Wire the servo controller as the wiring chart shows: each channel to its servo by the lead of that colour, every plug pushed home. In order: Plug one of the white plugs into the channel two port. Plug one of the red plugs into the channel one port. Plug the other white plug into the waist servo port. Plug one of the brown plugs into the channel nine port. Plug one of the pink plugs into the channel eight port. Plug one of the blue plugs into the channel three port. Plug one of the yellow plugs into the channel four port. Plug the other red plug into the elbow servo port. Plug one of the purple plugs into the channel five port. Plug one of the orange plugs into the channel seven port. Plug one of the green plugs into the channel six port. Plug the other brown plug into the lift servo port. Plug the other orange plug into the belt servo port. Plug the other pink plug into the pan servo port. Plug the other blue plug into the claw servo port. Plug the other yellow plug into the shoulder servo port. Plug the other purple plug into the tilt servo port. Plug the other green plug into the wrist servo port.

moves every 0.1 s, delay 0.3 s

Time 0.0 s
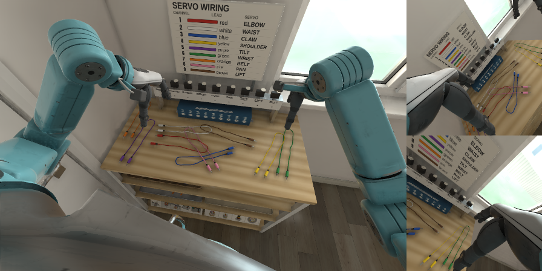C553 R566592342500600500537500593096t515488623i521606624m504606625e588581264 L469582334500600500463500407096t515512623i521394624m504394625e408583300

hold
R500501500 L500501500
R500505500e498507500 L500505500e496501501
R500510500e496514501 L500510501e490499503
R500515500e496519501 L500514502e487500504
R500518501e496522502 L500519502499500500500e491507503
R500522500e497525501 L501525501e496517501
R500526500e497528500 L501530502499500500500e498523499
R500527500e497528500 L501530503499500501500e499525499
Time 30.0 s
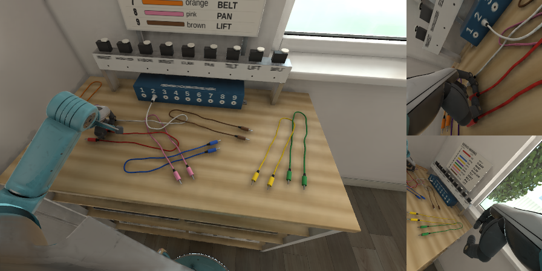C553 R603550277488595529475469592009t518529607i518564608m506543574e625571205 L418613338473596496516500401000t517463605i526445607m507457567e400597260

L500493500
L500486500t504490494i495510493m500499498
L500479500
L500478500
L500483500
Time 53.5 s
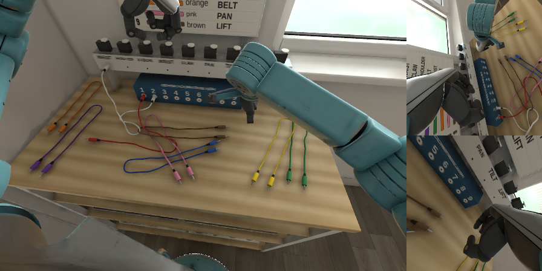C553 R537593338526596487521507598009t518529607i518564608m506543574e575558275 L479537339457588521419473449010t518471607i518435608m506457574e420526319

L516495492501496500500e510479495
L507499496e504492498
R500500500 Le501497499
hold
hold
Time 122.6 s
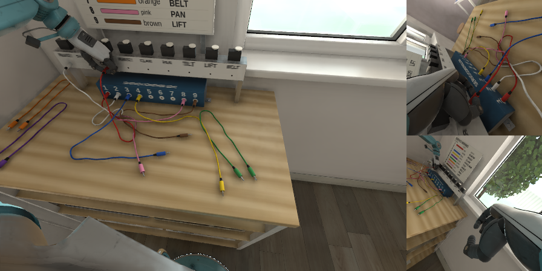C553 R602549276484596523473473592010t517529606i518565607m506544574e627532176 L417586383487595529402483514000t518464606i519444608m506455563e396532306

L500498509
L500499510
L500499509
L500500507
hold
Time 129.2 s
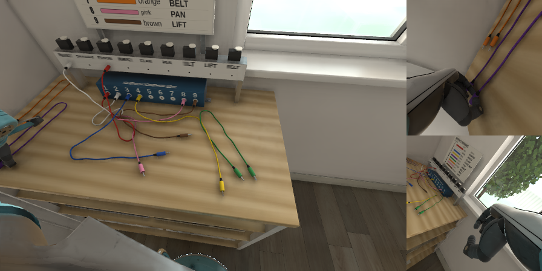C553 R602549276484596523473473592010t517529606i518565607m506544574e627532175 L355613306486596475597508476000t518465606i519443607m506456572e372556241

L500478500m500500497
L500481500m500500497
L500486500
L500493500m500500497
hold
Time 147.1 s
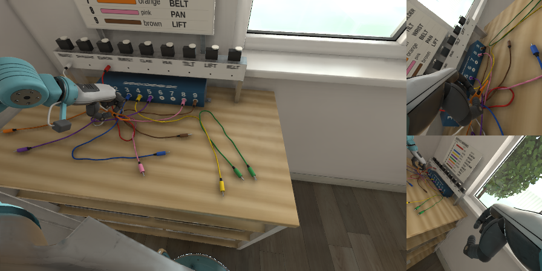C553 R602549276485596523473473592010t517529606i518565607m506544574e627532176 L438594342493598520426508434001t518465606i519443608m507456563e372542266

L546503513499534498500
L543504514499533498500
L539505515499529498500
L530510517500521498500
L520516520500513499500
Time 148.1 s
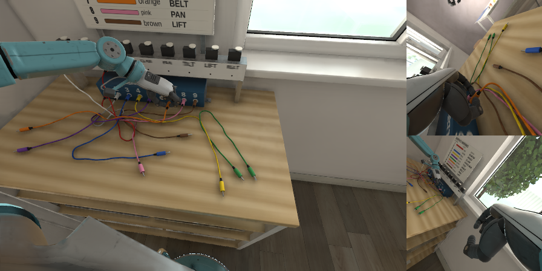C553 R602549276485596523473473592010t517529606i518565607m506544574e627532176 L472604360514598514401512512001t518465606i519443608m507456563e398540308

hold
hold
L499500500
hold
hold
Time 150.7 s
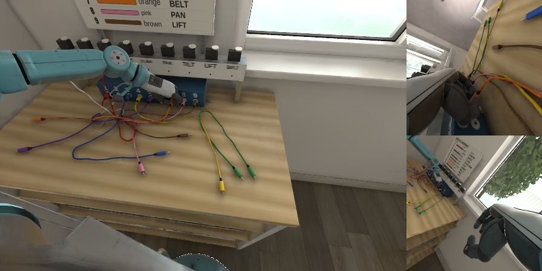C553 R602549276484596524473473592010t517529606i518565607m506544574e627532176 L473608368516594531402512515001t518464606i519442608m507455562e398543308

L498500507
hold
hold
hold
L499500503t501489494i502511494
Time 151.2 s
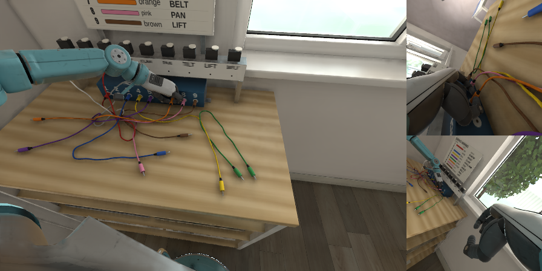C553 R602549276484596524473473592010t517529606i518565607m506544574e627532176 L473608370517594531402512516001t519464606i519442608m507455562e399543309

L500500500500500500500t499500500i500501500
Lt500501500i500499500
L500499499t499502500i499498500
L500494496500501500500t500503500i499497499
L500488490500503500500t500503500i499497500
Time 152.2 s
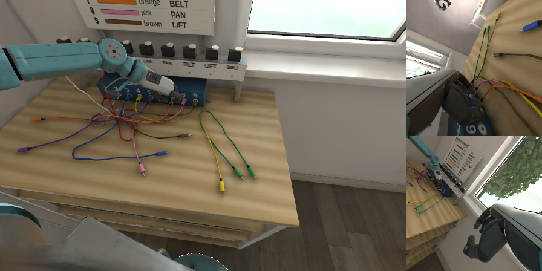C553 R602549276484596523473473592010t517529606i518565607m506544574e627532176 L474600362521593529405512529009t518470607i518436608m507456566e396540306

L514493469499533501500
L516495473499533501500e523497517
L517497477499533501500e528497519
L518497478499532501500e531499519
L519498479500532501500e534500518
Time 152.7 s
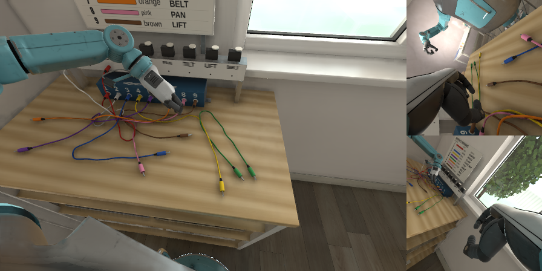C553 R602549276485596523473473592010t517529606i518565607m506544574e627532176 L481595344531594513435511575010t517471606i518436608m507457574e402539311

L519498479500532501500e536499517
L519498478500532502500e538498515
L518498479500532502500e537498512
L518498479500532501500e540498511
L518498479501532501500
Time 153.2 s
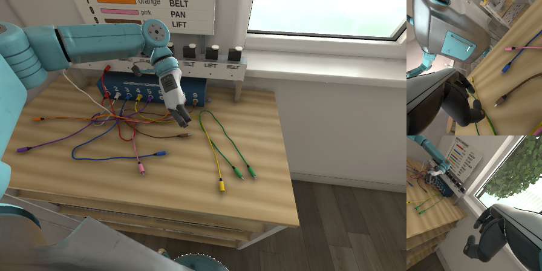C553 R602549276485596523473473592010t517529606i518565607m506544574e627532175 L490593331531595494489510599010t517471606i518436608m507457574e420538320

L519497479501532501500
L519497478501531501500
L518498478501531501500e541496502
L517500478501530500500e539496500
L516501478501528500500e536498498
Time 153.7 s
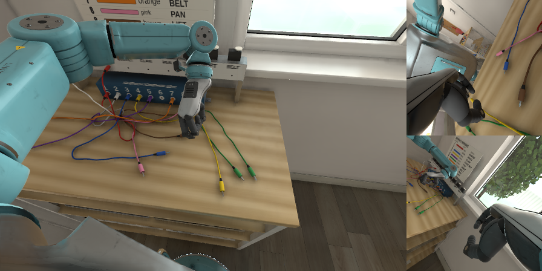C553 R602549276485596523473473592010t517529606i518565607m506544574e627532176 L500592319521595479546509588010t517471606i518436608m507457574e441538325

L513502482500521500500e528500497
L509502487500514500500
L504501494500507500500
L501500498
hold
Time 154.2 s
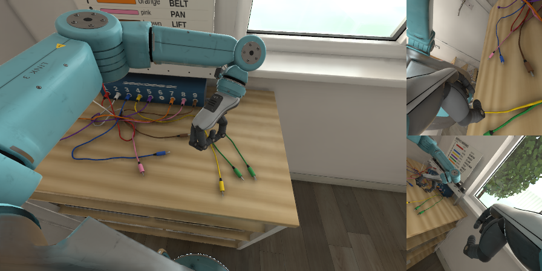C553 R602549276485596523473473592010t517529606i518565607m506544574e627532176 L507592310511596473578509562010t517471606i518436608m507457574e455537324

hold
B500500495
B500500482
B500499464
B500498450
B500498442
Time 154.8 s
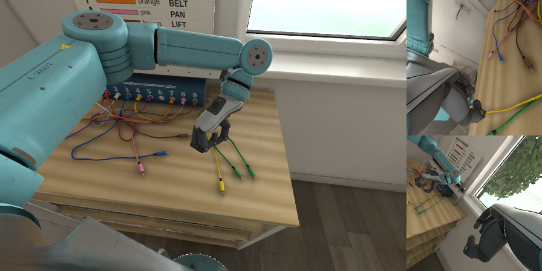C553 R602549276485596523473473592010t517529606i518565607m506544574e627532174 L507592309510596472580509559010t517471606i518436608m507457574e459537324

B500498442
B501499450
B501499464
B500499482
hold
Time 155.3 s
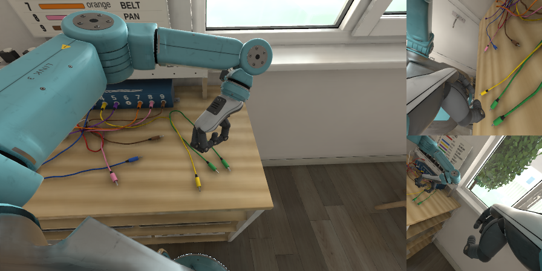C553 R602549276484596524473473592010t517529606i518565607m506544574e626532173 L507592309510596472580509559010t517471606i518436608m507457574e460537324

hold
hold
hold
hold
hold
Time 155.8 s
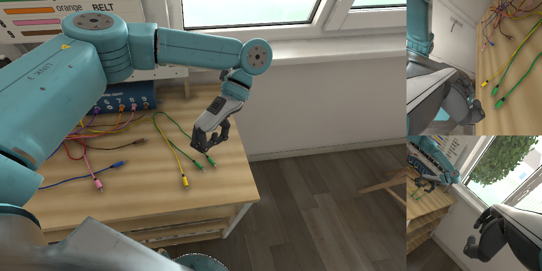C553 R602549276484596523473473592010t517529606i518565607m506544574e627532175 L507592309510596472580509559010t517471606i518436608m507457574e458537324

L500507500501500499500t500499500i500501500
L500515501501500498500i500502499
L499523501502501497500t501495498i501505498m500500499
L499528501503501497500t500499500i500501500m499500501
L500529501503500496500t500496499i500503499m500500499e497511500
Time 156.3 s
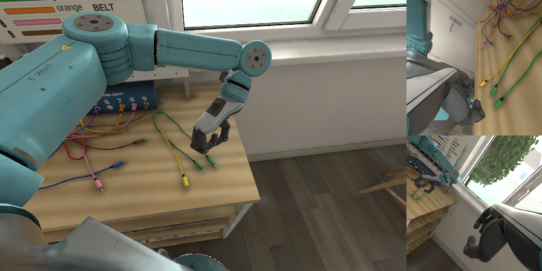C553 R602549276484596523473473592010t517529606i518565607m506544574e627532176 L507595309511596473581507559009t517470606i518436608m507457574e457538324

L500527501502500497500t500501501i500499501m500500501
L500521501502500498500
L500515501501499499500t500501501
L502509502500497500500
L504505503500494500500
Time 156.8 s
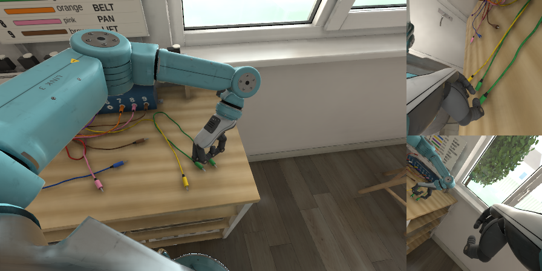C553 R602549276484596523473473592010t517529606i518565607m506544574e627532176 L507609310516596477581501558006t518468606i518438607m507457574e456545324

L506502504500493500500
L505502504500494500500
L503503502
L502503500
L501502500
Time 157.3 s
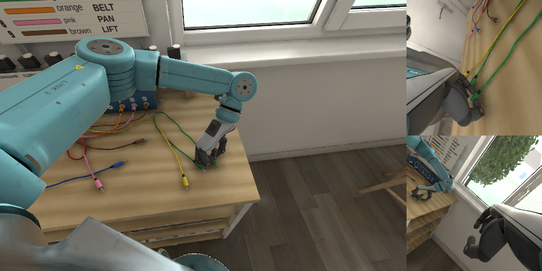C553 R602549276484596523473473592010t517529606i518565607m506544574e627532176 L509612311518596479576501565006t518468607i518438608m507457574e456547323

hold
L500500500500499500500
hold
hold
L499501501t500497500i500503500
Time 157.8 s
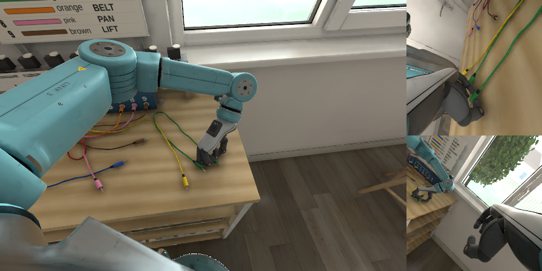C553 R602549276484596523473473592010t517529606i518565607m506544574e627532176 L510613311518596479575500566006t518468607i518438608m507457574e457548323

L498501501t500495500i500505500
L498501501
Li501505500
Lt500500498i500502498
L500501501t501495496i501506496m500500497
Lt501490493i502510493
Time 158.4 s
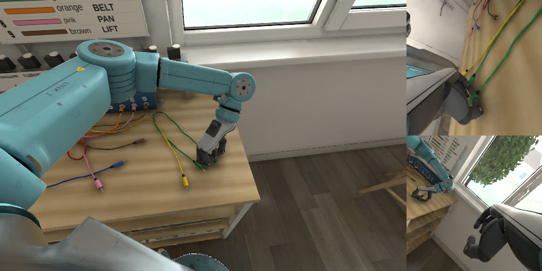C553 R602549276484596523473473592010t517529606i518565607m506544574e627532176 L509614312518596479575500567001t518465607i518441608m507457574e456548323

L500499500t501489494i502510494m500500497
L500494500t501489494i502511494m500500497
L500488500t501493497i502508497m500500497
L500482500t500496498i501505498m500500497e498487502
L500478500m500500497
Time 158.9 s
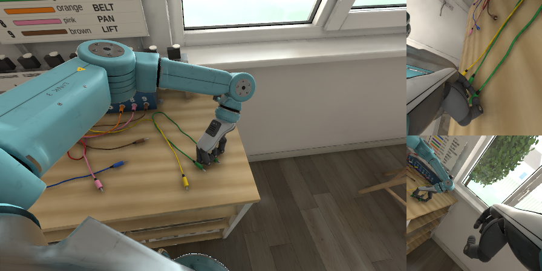C553 R602549276484596523473473592010t517529606i518565607m506544574e627532176 L509613312518596479575501567000t518464605i518442607m507457571e456547323

L500481500t500496498m500500497
L500486500m500500497
L500493500
Lm500499498
hold
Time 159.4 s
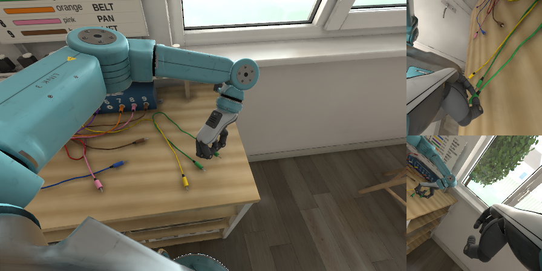C553 R602549276484596523473473592010t517529606i518565607m506544574e627532176 L509604312518596479575500567000t518465606i519443608m507457566e455542324

L500500500
L499500501m500499499
L497498506501496500500
L493496513501489500500
L487494523501480501500
L481492532501474501500e471494502
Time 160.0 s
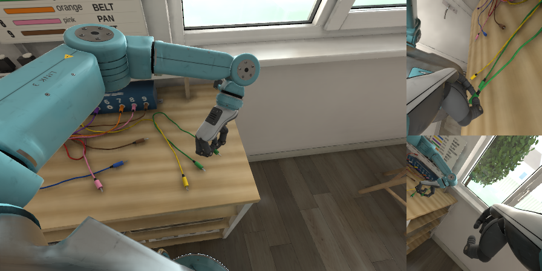C553 R602549276484596523473473592010t517529606i518565607m506544574e627532176 L509602313518596480573500568001t518465606i519443608m507455563e454541324

L478490538501470501500e469492501
L477490540501467502500t501495498i501506497e468493499
L477489541501466502500t501494497i501507496e471495498
L477490540501467502500t501492497i502508496e474496497
L475490537501467502500t501491496i502509495e473496496
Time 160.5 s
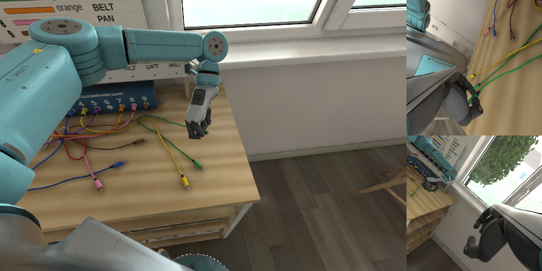C553 R602549276484596523473473592010t517529606i518565607m506544574e627532175 L499598330523597492533500594001t518465606i519443608m507455563e439539324

L472492532501467502500t501490495i502510494e469496494
L466495522500467502500t501494497i501507496m500500499e459496489
L460498510500467502500t500495498i500506497
L454500499500466502500t500496498i500505497
L451501494499466502500
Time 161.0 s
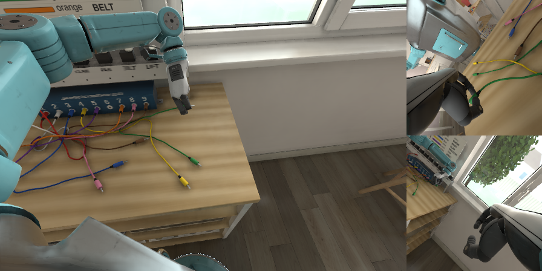C553 R602549276484596523473473592010t517529606i518565607m506544574e627532175 L486594348521598506478499598000t518464606i519443608m507455563e427537322

L449502492499467502500t501494497i502507496
L450502491499467502500t501492496i502508495
L449502491498467501500t501491496i502509495
L449502491498467501500t501490495i501510494
L449503492498467501500t501489495i501511493
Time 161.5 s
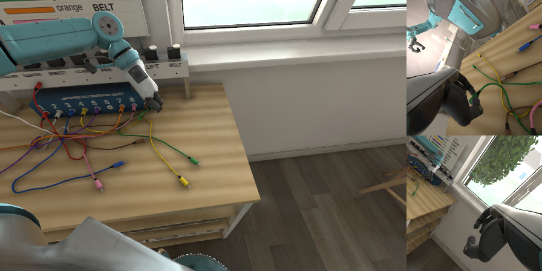C553 R602549276484596523473473592010t517529606i518565607m506544574e627532175 L458594346509599515421498561001t518465606i519443608m507455562e392537303

L450503492498468501500
L453504494497470501500t501488494i502512493
L458507498498473500500
L469512506499481500500e493504482
L481517514499489501500t502492497i495508495
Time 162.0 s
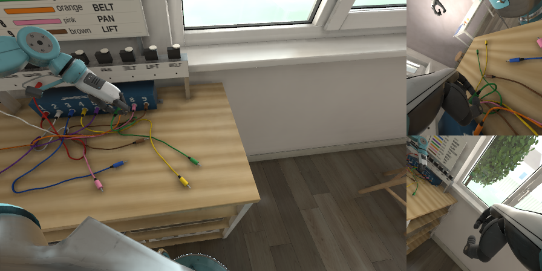C553 R602549276484596523473473592010t517529606i518565607m506544574e627532176 L431596342498599513400498506000t518464606i520443608m507455562e375538278

L491521520t503496499i493505497
L496521520500499500500
L497516516t503495498
L498510510t502492496i501507495
L500505506t501494497i501505496
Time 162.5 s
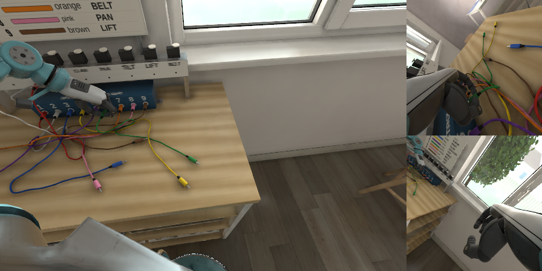C553 R602548276484596523473473592010t517529606i518565607m506544574e627532175 L421603347496599511401497486000t517464606i520443608m507455562e374539276

Li501505497
hold
hold
L500498501
L500497502
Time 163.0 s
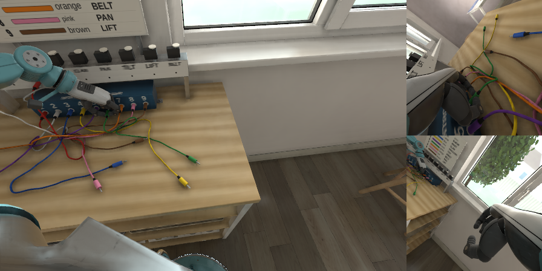C553 R602548276484596523473473592010t517529606i518565607m506544574e627532175 L420607351496599511401498486001t519465606i519443608m507455562e377539281

L500498503
L500499504
L500500505
L499500505501500500500
L499501503503500501500
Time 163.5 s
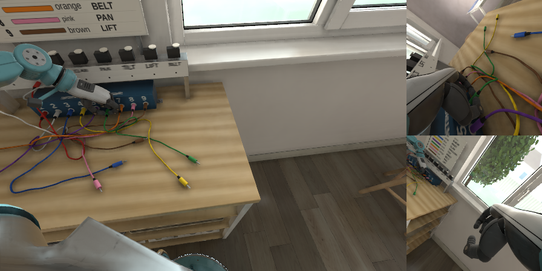C553 R602548276484596523473473592010t517529606i518565607m506544574e627532175 L420606352496599511401498486001t519465606i519443608m507455562e377539282

L499501502505501501500
L499501502504501500500
hold
L499500501501500500500t500493497i501507496
Lt501492496i502508495
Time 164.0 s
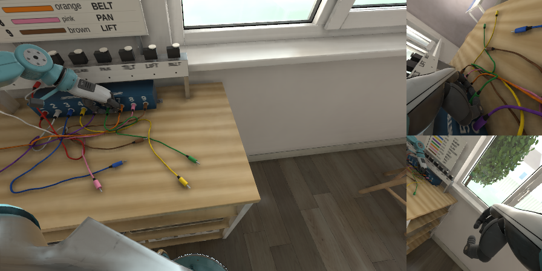C553 R602548276484596523473473592010t517529606i518565607m506544574e627532176 L420606354495599516401498487001t519465606i518443608m507455562e377539281

Lt501491496i502509495
Lt501489495i502510494
L500500500501501500500t501490495
L500500500508502501500t501486493i502513492m500500501
L498501501514503502500t502484491i504515490
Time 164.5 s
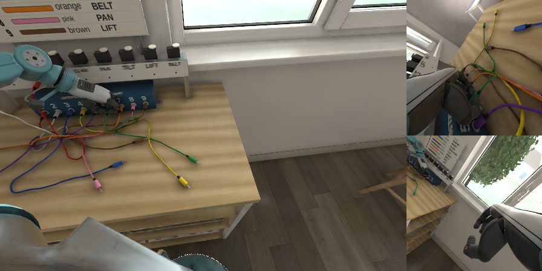C553 R602548276484596523473473592010t517529606i518565607m506544574e627532175 L420606354495598517401498487001t519465606i519443608m507455562e377539281

L498500502512503501500t502482489i504517488
L498499503507502500500t501484491i503516489
L497499505t501482489i504518487
L497499507t501480488i504519486
L497499508
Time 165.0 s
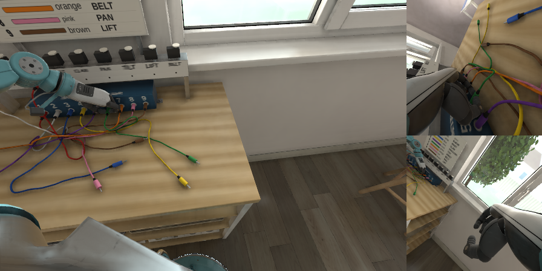C553 R602548276484596523473473592010t517529606i518565607m506544574e627532175 L419606355495594533400497491000t520464606i518443608m507455563e375539276

L496499509i504519486
L496500508t501481488
L497500507
hold
L497500505
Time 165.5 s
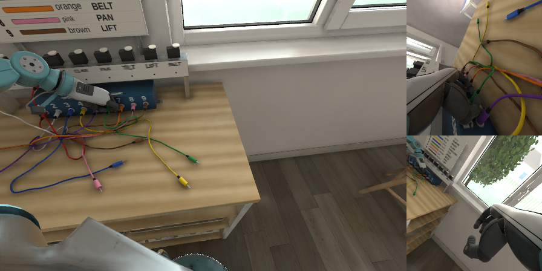C553 R602548276484596523473473592010t517529606i518565607m506544574e626532176 L419606357495594533400498492000t520463606i519443608m507455563e375539278

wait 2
L498500503t500490495i502511494
L500500501500500500500t500499500i500501500
L500500500t500501500i500499500
L500500499t500502500i500498500
L501494496500501500500t500502500i499498500
L503487489500504500500t500503501i499497500
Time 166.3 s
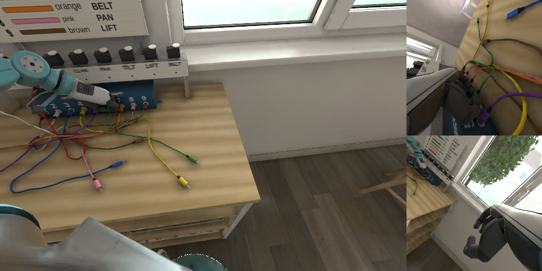C553 R602548276484596523473473592010t517529606i518565607m506544574e627532175 L419606357495594533400497492001t520464607i519442608m507455563e375539278

L507479476499511499500t499506500i499494500m500501504
L512476464498519499500t498504499i499495499m500500506
L519480460498527500500t498503500m500500506
L524487464498533500500t499501500m500500506
L529493473497536500500m500501505
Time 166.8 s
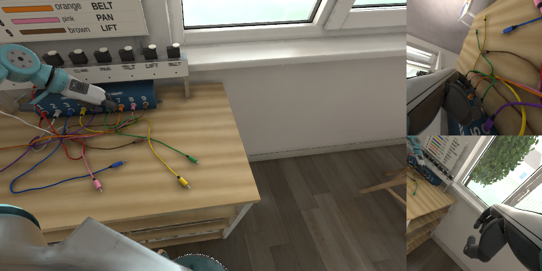C553 R602548276484596523473473592010t517529606i518565607m506544574e627532175 L422598347501594533400498508009t519470607i518436608m507456566e373538272

L533497482497536500500
L535501488497535500500m500501502
L534504490498534500500
L530510489498531501500t499500500
L525515488498526501500
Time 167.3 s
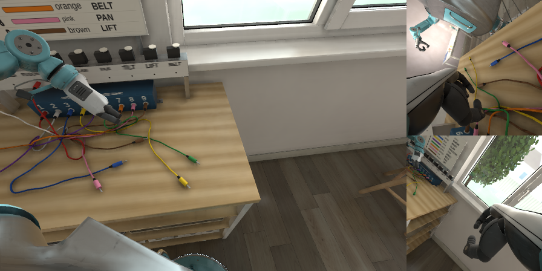C553 R602548276485596523473473592010t517529606i518565607m506544574e627532175 L438595334518595524424499565010t518471607i518435607m507456573e377538282

L517515490499518501500
L510511493499510500500e508499511
L504506496500505500500
L501502499
hold
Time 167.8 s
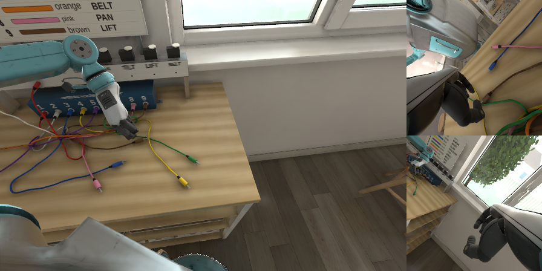C553 R602548276485596523473473592010t517529606i518565607m506544574e627532175 L450601328525596512456500590010t517471607i518435607m507457574e385540295

hold
L501506499499501500500t500498500i500502501
L501513497499502500500t500498499i500502500
L501517497500503500500t501494497i501505498m500500498
L501518497500503500500t500499499i500502499m499500500
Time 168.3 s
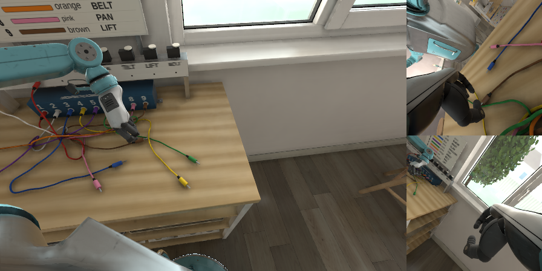C553 R602548276484596523473473592010t517529606i518565607m506544574e627532175 L451602328525596511458500591010t517470607i518435608m507457574e386539296

L501515497500503500500t501496498i501505498m500500499
L501510497500503500500t500502501i500500501m500500502
L502506496500504500500t500498500i500503500m500500499
L502504495500505500500t500502502i500498502m500500501
L501503497t500502501i500498501
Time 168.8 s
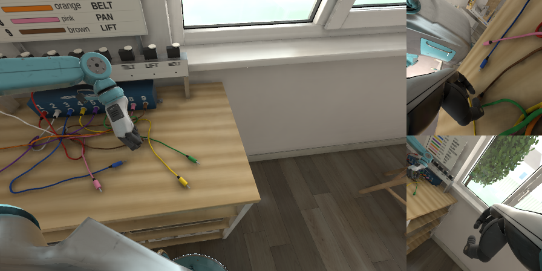C553 R602548275484596523473473592010t517529606i518565607m506544574e627532175 L451610326526596510463501593003t518466605i518440606m506457573e387541298

L500503499
hold
L500501500
hold
hold
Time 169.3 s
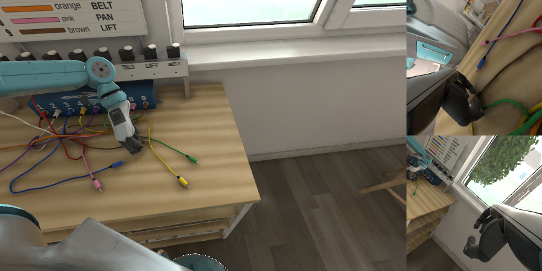C553 R602548275484596523473473592010t517529606i518565607m506544574e627532175 L452612325526596508468501595006t518468606i518438608m506457574e388542299

hold
Lt500495500i500505500
L500501500
Li500505500
Lt500501500
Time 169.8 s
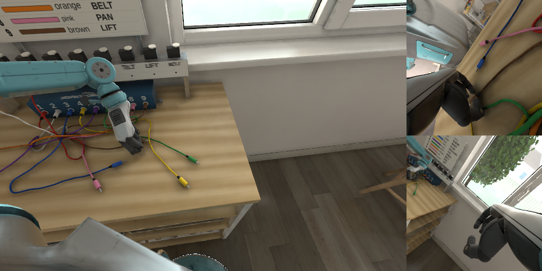C553 R602548275484596523473473592010t517529606i518565607m506544574e627532175 L452612325526596508468501595005t518468606i518439608m506457574e388542299

Lt500498498i501505497m500500499
Lt501493496i502509495m500500497
Lt502488493i503513492
Lm500500497
L499498499t501488494m500500497
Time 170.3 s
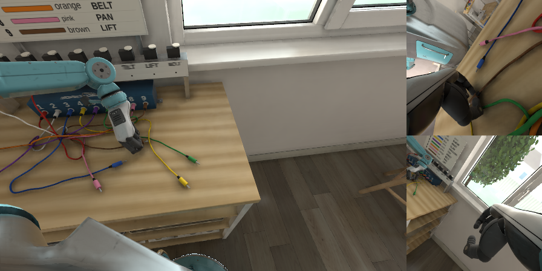C553 R602548275484596523473473592010t517529606i518565607m506544574e627532175 L452612325526596508468501595000t518465606i519443608m507457573e388542299

L497495499t500489495i502511494m500500497
L496490499t500493497i501507497m500500497
L497486499t500495497i501506497m500500497
L499483499m500500497
L500482500m500500497
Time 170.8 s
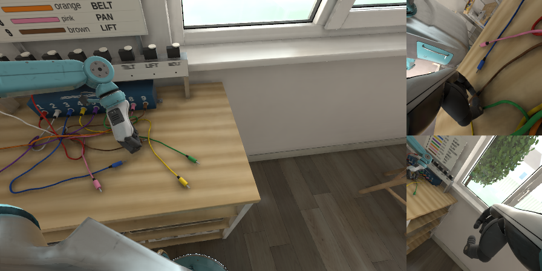C553 R602548275484596523473473592010t517529606i518565607m506544574e627532175 L451610324526596508467501595000t518465606i518443608m507457568e387541297

L500485500
L500489500
L500494500m500499499
L500498500
hold
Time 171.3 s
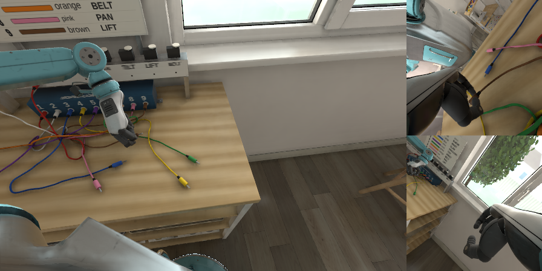C553 R602548276484596523473473592010t517529606i518565607m506544574e627532175 L450603324526596509468500595000t518465606i518443608m507457564e386540296

hold
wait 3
L504496504500496501500
L510491508500490502500
L518484514499482502500
L524479519498475503500t500494498i501506497m500499499
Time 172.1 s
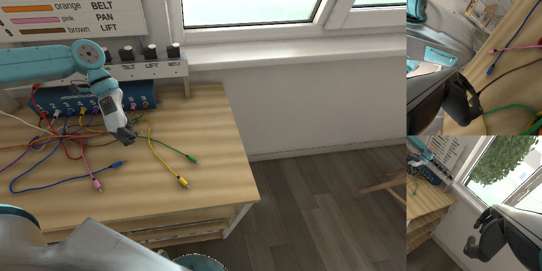C553 R602548275484596523473473592010t517529606i518565607m506544574e627532175 L450601324526596509467501594001t518465606i519444608m507456563e386540296

L528476522497470503500
L530474524497468503500t501493497i501507496e508490509
L530473524497468503500
L528474524497468502500t502492497i502508496
L523477524497468501500
